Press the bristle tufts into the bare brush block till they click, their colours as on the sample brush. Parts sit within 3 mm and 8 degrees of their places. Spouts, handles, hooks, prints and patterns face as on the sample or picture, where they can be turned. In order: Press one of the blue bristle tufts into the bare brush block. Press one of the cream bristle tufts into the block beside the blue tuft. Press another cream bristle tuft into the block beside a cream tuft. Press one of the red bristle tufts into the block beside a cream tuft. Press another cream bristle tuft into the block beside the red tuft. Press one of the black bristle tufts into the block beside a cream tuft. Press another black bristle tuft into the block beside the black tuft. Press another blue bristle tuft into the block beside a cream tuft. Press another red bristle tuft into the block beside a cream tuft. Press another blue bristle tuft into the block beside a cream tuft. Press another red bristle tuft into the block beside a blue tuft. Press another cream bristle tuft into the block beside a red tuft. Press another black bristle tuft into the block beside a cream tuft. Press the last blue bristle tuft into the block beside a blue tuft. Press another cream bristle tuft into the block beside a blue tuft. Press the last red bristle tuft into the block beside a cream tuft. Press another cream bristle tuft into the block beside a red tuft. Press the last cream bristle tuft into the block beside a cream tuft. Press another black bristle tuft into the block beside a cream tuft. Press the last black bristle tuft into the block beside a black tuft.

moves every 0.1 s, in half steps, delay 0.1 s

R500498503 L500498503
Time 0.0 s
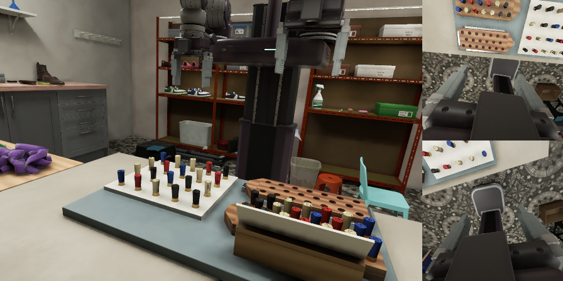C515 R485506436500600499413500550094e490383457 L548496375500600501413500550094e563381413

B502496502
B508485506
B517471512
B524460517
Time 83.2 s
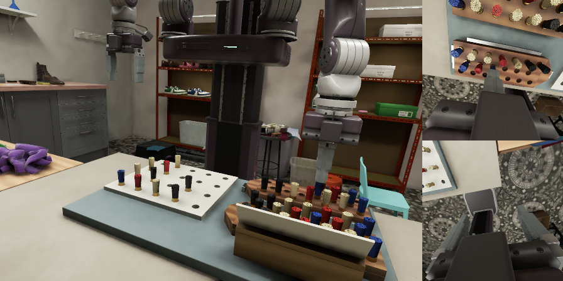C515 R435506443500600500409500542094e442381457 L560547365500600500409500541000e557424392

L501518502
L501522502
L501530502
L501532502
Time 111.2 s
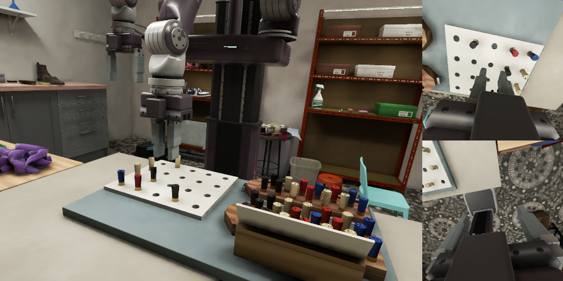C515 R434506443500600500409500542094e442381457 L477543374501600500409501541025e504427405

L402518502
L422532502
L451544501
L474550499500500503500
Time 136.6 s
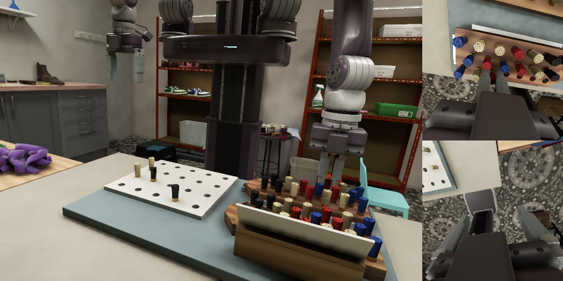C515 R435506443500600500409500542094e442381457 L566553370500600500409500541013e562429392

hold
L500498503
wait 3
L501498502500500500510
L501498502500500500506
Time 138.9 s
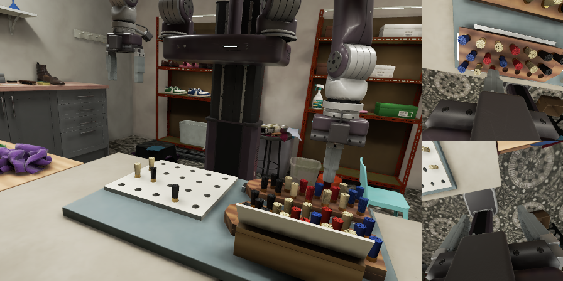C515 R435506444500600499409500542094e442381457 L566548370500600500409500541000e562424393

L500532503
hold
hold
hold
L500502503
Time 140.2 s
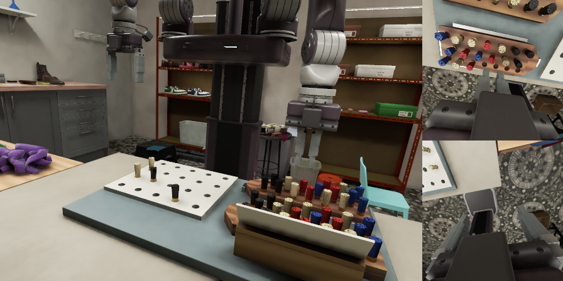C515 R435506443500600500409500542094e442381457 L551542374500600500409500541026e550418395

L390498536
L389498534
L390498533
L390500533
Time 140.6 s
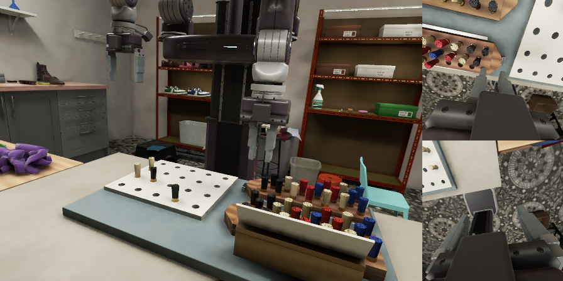C515 R435506443500600500409500542094e442381457 L528542380501600500409501541025e533417398

L390500533
L390498533
L390498533
L390498533
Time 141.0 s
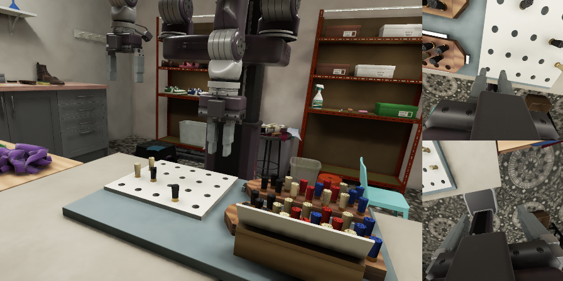C515 R435506443500600500409500542094e442381457 L506542387501600500409501541025e516417405

L390498533
L389502532
L392506532
L407518529
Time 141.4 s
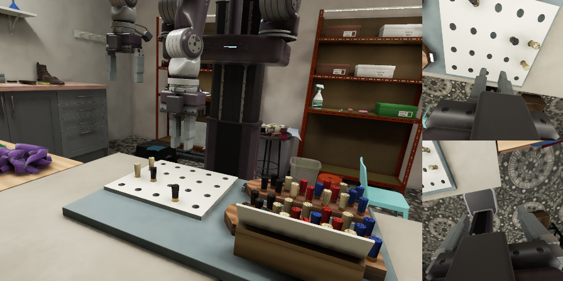C515 R434506443500600500409500542094e442381457 L484543393501600499409501541025e502420413

L428530520
L455544513
L476552508
L491546501
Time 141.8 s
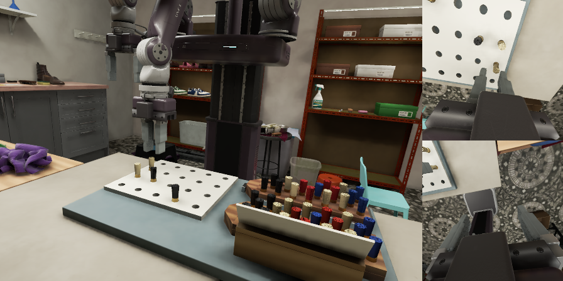C515 R434506443500600500409500542094e442381457 L468549397501600500409501541025e493429418

L498536501
L500518500
L501506502
hold
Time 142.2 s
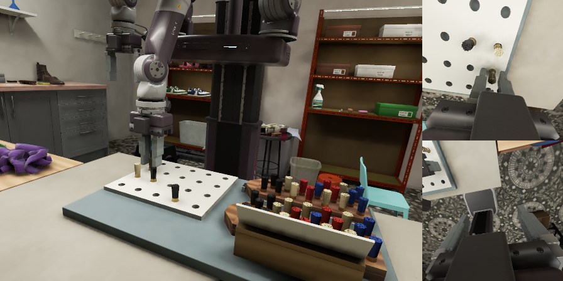C515 R434506443500600500409500542094e442381457 L467557398501600500409501541025e492436418

hold
L503498500501500502475
hold
L503498500500500500500
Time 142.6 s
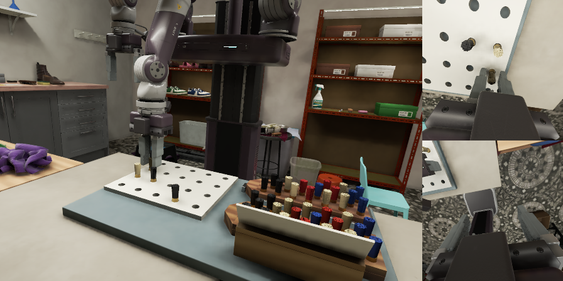C515 R434506443500600500409500542094e442381457 L467557398500600500409500541014e492436418

hold
L501496502
L501480502
L504458502
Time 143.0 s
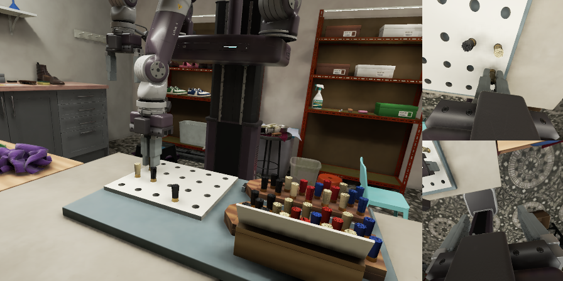C515 R434506443500600500409500542094e442381457 L467556398500600500409500541013e492436417

L512436499
L526426496
L553438488
L579460479
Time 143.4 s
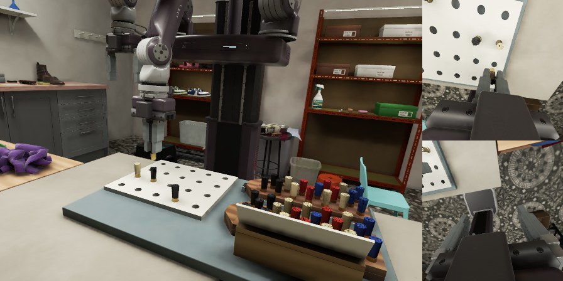C515 R434506443500600500409500542094e442381457 L469545397499600500409500541013e494425418

L595480475
L604492473
L606500472
L606500472
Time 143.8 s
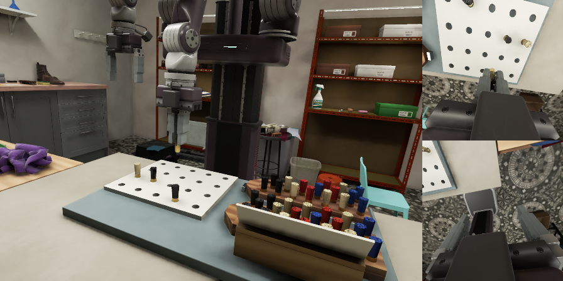C515 R434506443500600500409500542094e442381457 L486540392499600500409499541013e505417412

L606500472
L607500474
L607500474
L606500472
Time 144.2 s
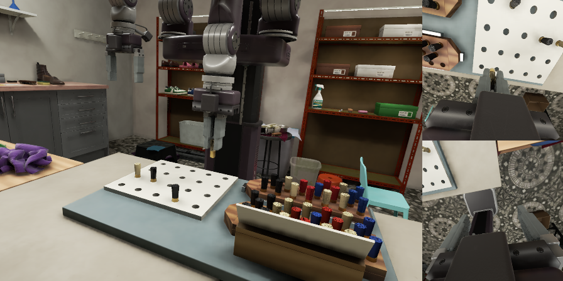C515 R435506443500600500409500542094e442381457 L508540387499600500409499541013e518415405

L607500474
L607500474
L607498474
L606500472
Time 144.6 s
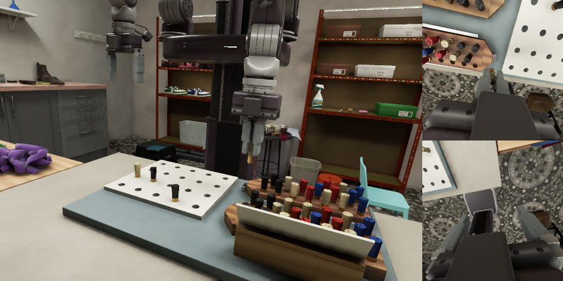C515 R435506443500600500409500542094e442381457 L529540381499600501409499541013e534414399

L606502472
L603506474
L585518480
L563532484
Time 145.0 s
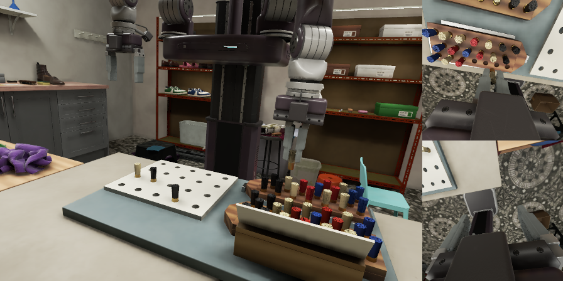C515 R435506443500600500409500542094e442381457 L550540375499600501409499541013e550415396

L536538491
L518536497
L506522501
L501508502499500498500
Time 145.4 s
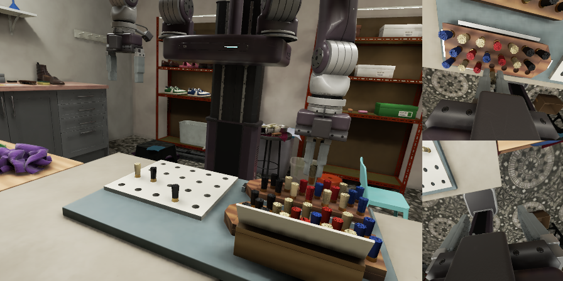C515 R435506443500600500409500542094e442381457 L559548373499600501409499541013e557423394

hold
hold
hold
L500504500
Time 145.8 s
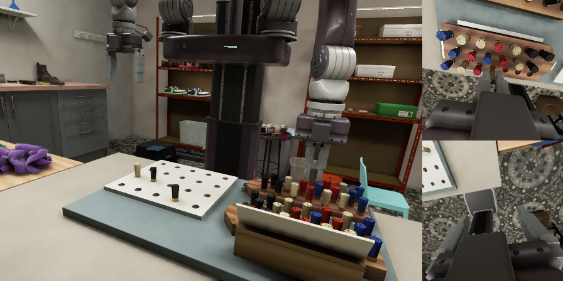C515 R435506443500600500409500542094e442381457 L559549373500600500409500541013e557424393

L500510500
L498512501
L500514503
L500514503
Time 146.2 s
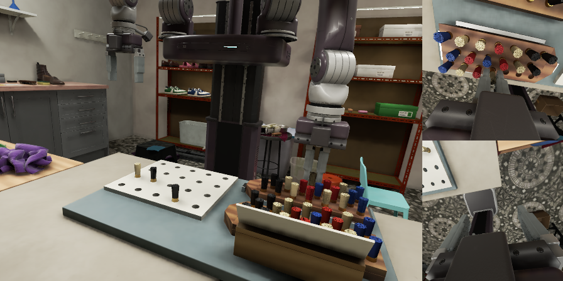C515 R435506443500600500409500542094e442381457 L559551373500600500409500541013e557426393

L501510502
L500506503
hold
hold
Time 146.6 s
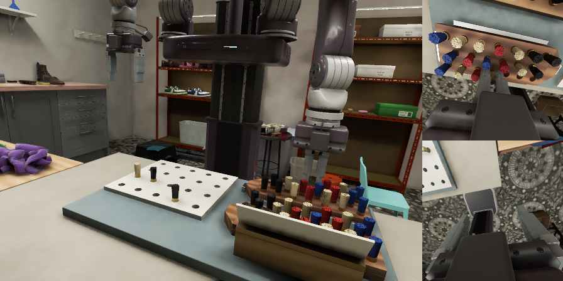C515 R435506443500600500409500542094e442381457 L559553373500600500409500541013e557428392

L501498502
hold
hold
hold
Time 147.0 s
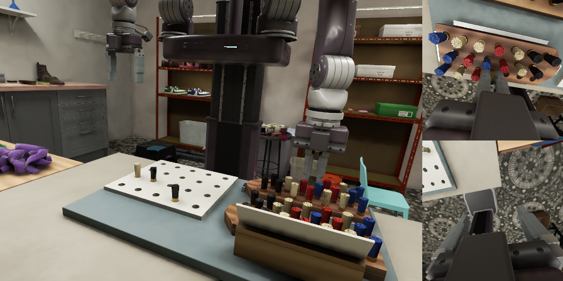C515 R435506443500600500409500542094e442381457 L559553373500600500409500541013e557428392

L500498503500500500510
L500498503500500500506
hold
hold
L500488503
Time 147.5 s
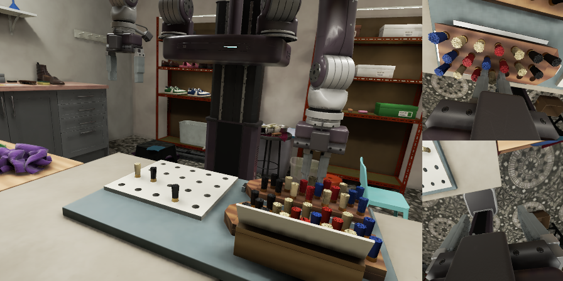C515 R435506443500600500409500542094e442381457 L559553373500600500409500541019e557428392

L500462503
L500450503
L501462502
L501486502500500500481
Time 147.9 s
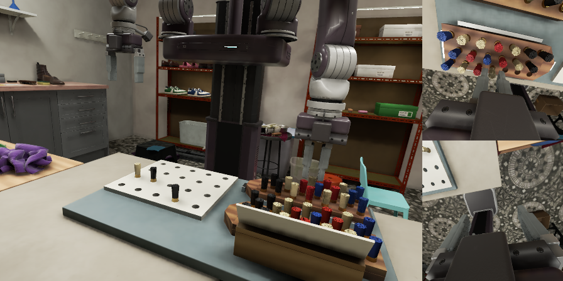C515 R435506443500600500409500542094e442381457 L559547373500600500409500541019e557422394

hold
L500504500
L500504500
L500506503
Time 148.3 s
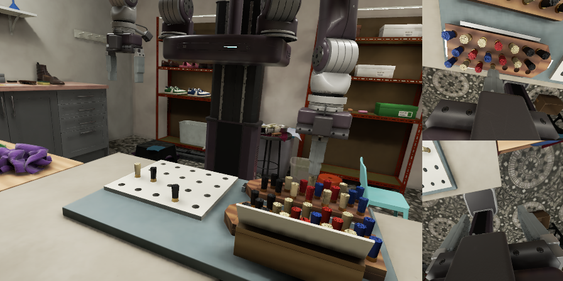C515 R435506443500600500409500542094e442381457 L559546373500600500409500541000e557421394

L500510503
L500516503
L500518503
L500520503
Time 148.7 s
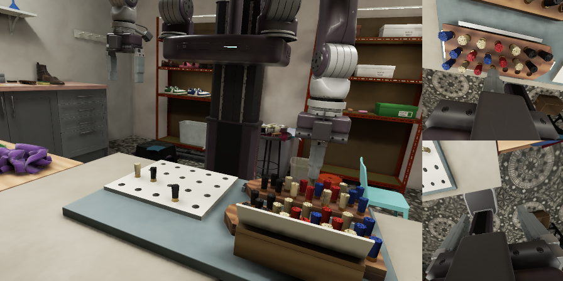C515 R435506443500600500409500542094e442381457 L559548373500600500409500541000e557423393

L500526503
L500530503500500500500
hold
L501530502
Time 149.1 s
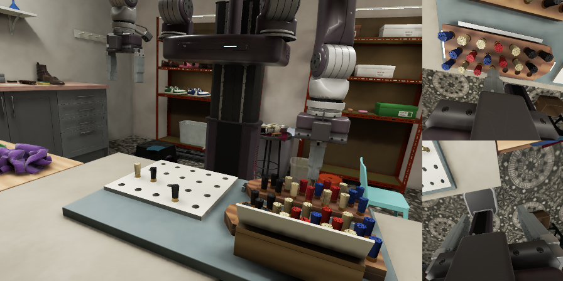C515 R434506444500600499409500542094e442381457 L559548373500600500409500541000e557424393

hold
hold
L501500502
L500476503
L490466503
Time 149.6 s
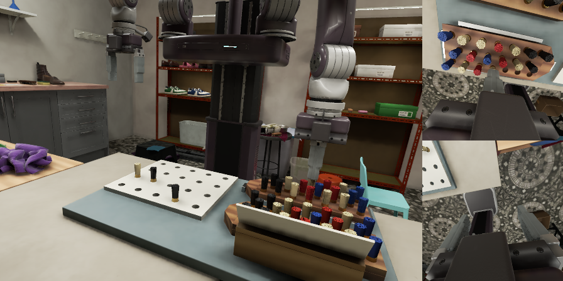C515 R434506444500600499409500542094e442381457 L559548373500600500409500541000e557424393

L476468508
L448480513
L423486514500500500525
L406494514
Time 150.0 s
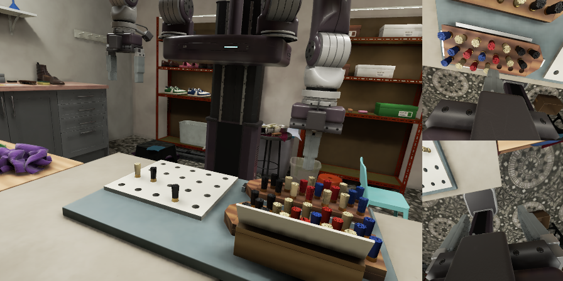C515 R435506443500600500409500542094e442381457 L554543374500600500409500541000e553418395

L396498514
L393500516
L391498518
L393498519
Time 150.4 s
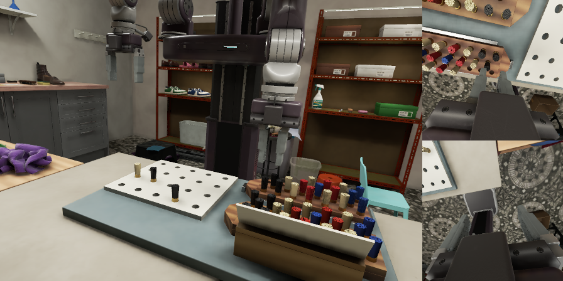C515 R435506443500600500409500542094e442381457 L533542376501600500409501541025e537418396

L393498519
L393498516
L392498515500500503500
L391500518
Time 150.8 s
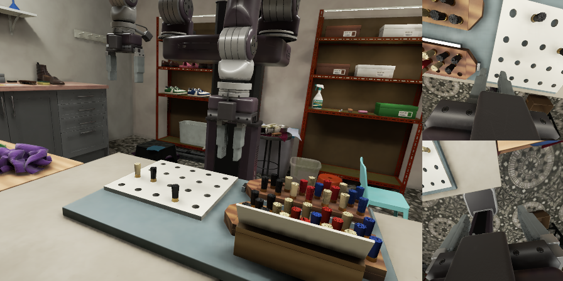C515 R435506443500600500409500542094e442381457 L511542379501600500409501541025e521419401

L390498516
L393498516
L393498516
L393500516
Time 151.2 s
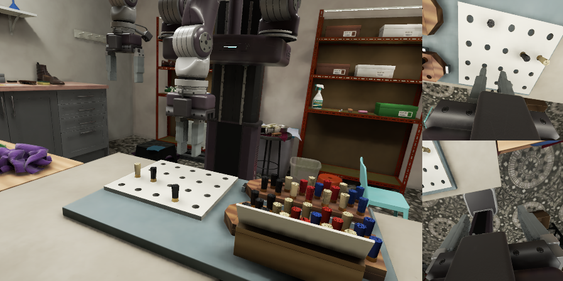C515 R434506443500600500409500542094e442381457 L489542382501600500409501541025e507421407

L395506515
L411518513
L431532511
L455544506
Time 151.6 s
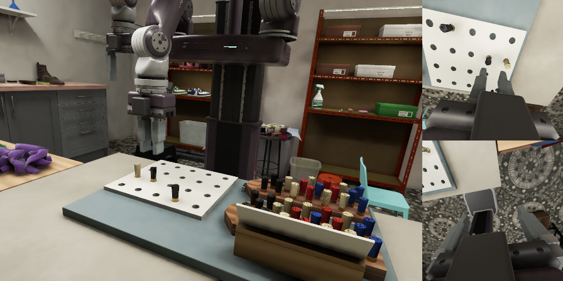C515 R434506443500600500409500542094e442381457 L468544385501600500409501541025e496428412

L477550502
L491546501
L500536500
L503518500
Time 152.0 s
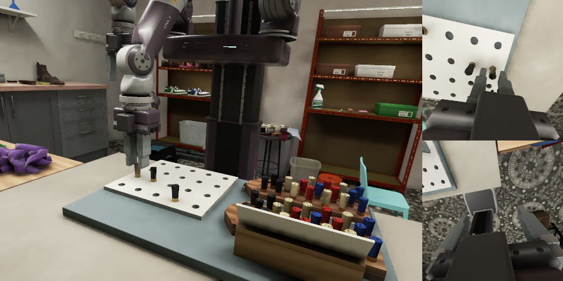C515 R434506443500600500409500542094e442381457 L462554386501600500409501541025e493440413

hold
L501498502
hold
L503500500501500502475
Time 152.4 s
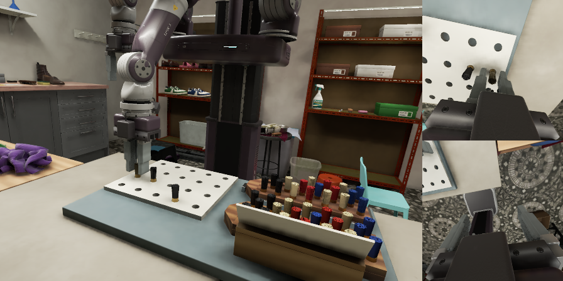C515 R434506443500600500409500542094e442381457 L462557386500600500409500541025e493442413

hold
L503498500500500500500
L501498502
L501494502
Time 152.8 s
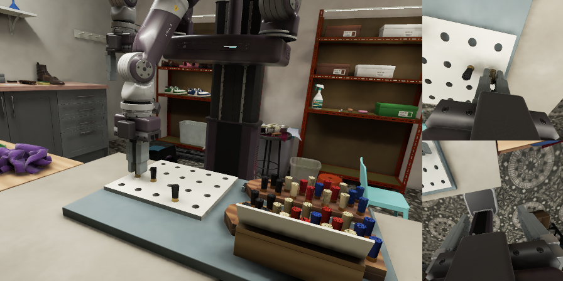C515 R434506443500600500409500542094e442381457 L462557386500600500409500541013e493442413

L501478502
L503458500
L513438501
L530426500
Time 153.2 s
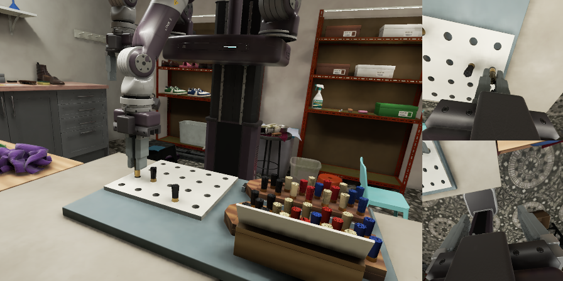C515 R434506443500600500409500542094e442381457 L462553386500600500409500541013e493438413

L558436495
L587458491
L609482490
L616494489
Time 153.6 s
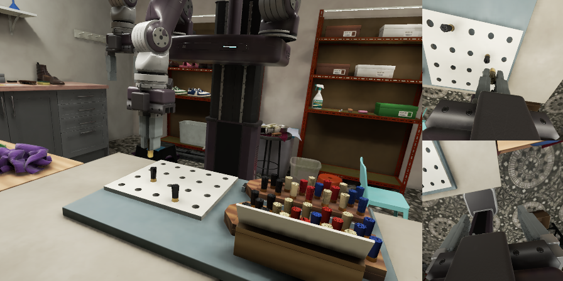C515 R434506444500600500409500542094e442381457 L472540385499600500409500541013e499423412

L618500488
L618500488
L616500489
L619500490
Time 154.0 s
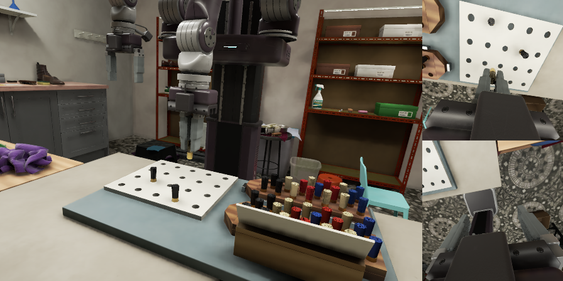C515 R435506443500600500409500542094e442381457 L495540382499600500409499541013e512418406

L618500488
L618500488
L616500489
L618500488
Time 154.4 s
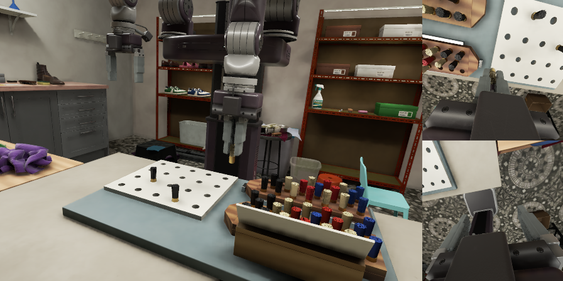C515 R435506443500600500409500542094e442381457 L519540379499600500409499541013e527415400

L619502490
L613506489
L593518491
L570530494
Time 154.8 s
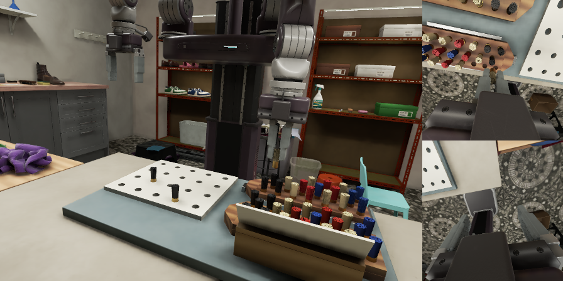C515 R435506443500600500409500542094e442381457 L542540377499600500409499541013e544415397

L540538498
L519536499
L506524501
hold
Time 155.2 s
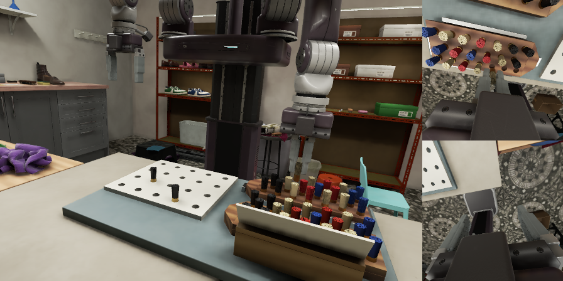C515 R435506443500600500409500542094e442381457 L552548376499600501409499541013e552422394

hold
hold
L501500502
L501506502
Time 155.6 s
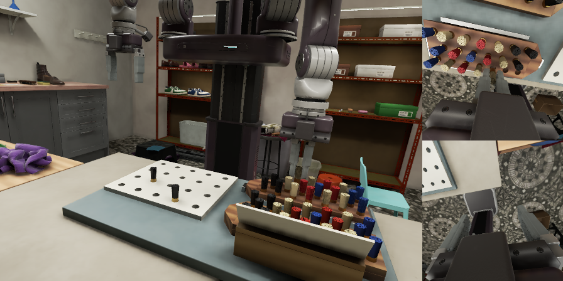C515 R435506443500600500409500542094e442381457 L552549376500600500409500541013e552423394

L501512502
L500514503
L500514503
L500512503
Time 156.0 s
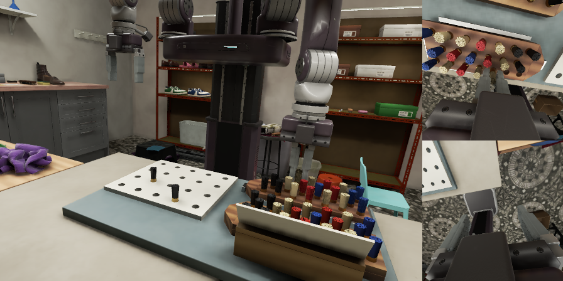C515 R435506443500600500409500542094e442381457 L552551376500600500409499541013e552425393

L501508502499500498500
hold
hold
hold
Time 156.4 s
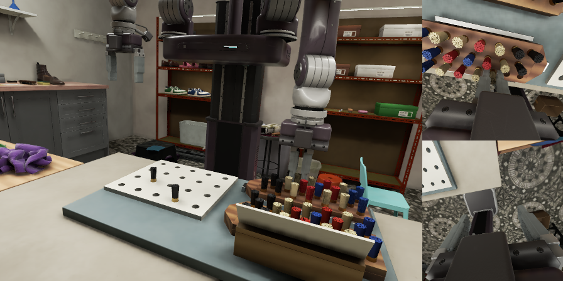C515 R435506443500600500409500542094e442381457 L552553376500600500409500541013e552427393

L501500502500500500510
L501500502500500500506
hold
hold
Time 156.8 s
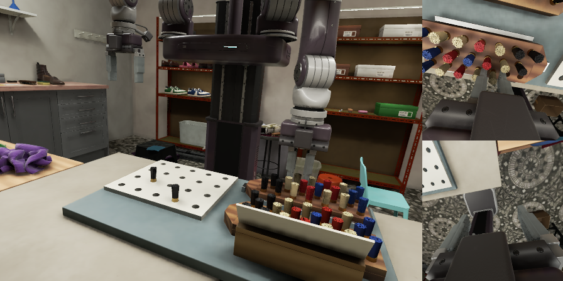C515 R435506443500600500409500542094e442381457 L552553376500600500409500541019e552427393

L498482501
L500456503
L500448503
L500468503
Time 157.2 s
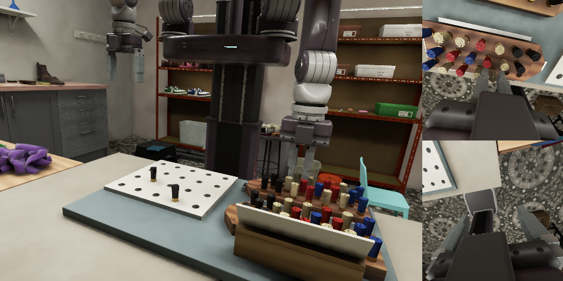C515 R435506443500600500409500542094e442381457 L552549376500600500409500541019e552424394

L498490501500500500481
hold
L500504500
L500504503
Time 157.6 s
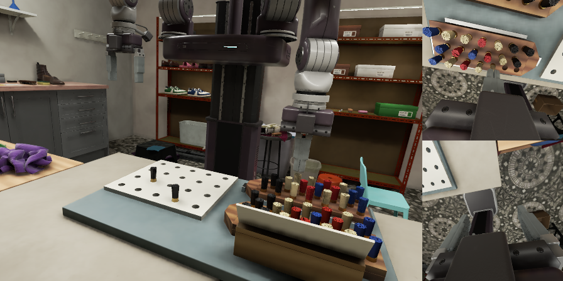C515 R435506443500600500409500542094e442381457 L552546376500600500409500541000e551420395

L500508503
L500512503
L501516502
L501516502
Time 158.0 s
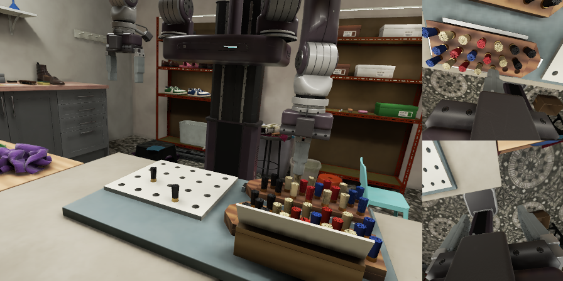C515 R435506443500600500409500542094e442381457 L552548376500600500409500541000e551422394

L500522503
L501528502
L501530502
hold
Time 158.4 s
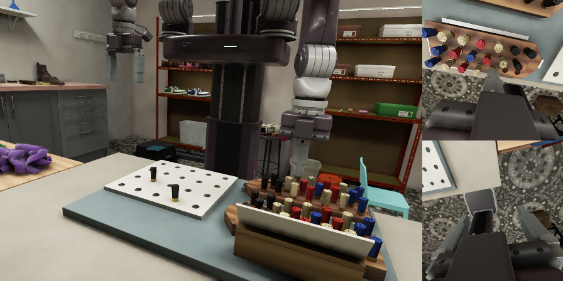C515 R434506444500600499409500542094e442381457 L552548376500600499409501541000e551423394

hold
L501500502
L500476503
L490466497
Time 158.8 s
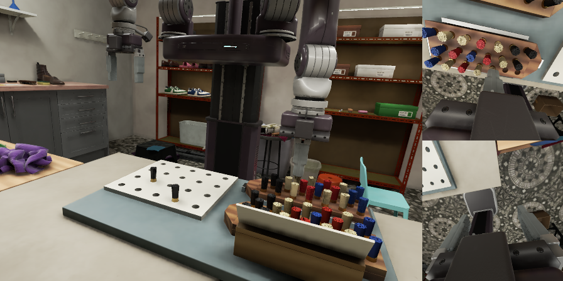C515 R435506444500600499409500542094e442381457 L552548376500600500409500541000e551423394

L476470498
L449480495
L423486487500500500525
L405494478
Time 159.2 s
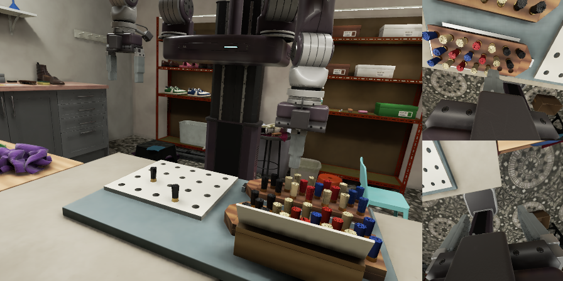C515 R435506443500600500409500542094e442381457 L547543374500600500409500541000e547418395

L395498475
L392498475
L391498476500500503500
L392498478
